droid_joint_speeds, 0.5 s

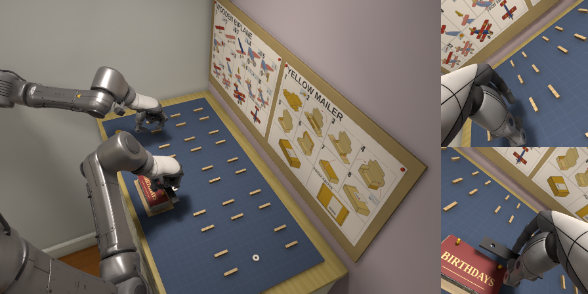R joints 23 16 -62 114 -9 -101 76, 495 -17 92, 0 0 -100, 99 -15 0, 4, tips 17 37 122, 19 66 123, 7 48 71, -11 45 62. L joints 16 40 -39 116 15 -71 45, 571 225 89, 0 0 -100, -99 15 0, 15, tips 16 -29 122, 18 -72 124, 7 -47 80, -11 -44 71. Torso joints 898. Base. Camera 223 -576 868, 45 55 -70, 81 -58 7

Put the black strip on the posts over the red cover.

[0.03, -0.19, -0.07, -0.22, -0.08, -0.01, 0.14, 1.00, 0.000, 0.000, 0.000, 0.000, 0.000, 0.000, 0.000, 0.000, 0.000, 0.000, 0.000, 0.000, 0.00, 0.00, 0.00, 0.00, 0.00, 0.00, 0.00, 0.86, 0.000, 0.000, 0.000, 0.000, 0.000, 0.000, 0.000, 0.000, 0.000, 0.000, 0.000, 0.000, 0.000, 0.000, 0.000, 0.000]
